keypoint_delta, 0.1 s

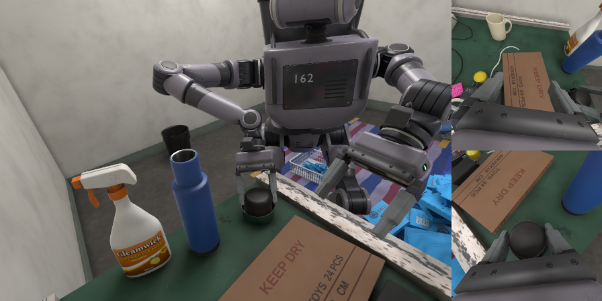R 34 418 463, -2 76 -65, -100 -2 1, 72. L 165 290 281, -67 65 -37, -48 0 88, 94. Camera 477, -6 49 87, 99 12 0

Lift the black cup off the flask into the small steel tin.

R500500500522500500478500500 L500500500
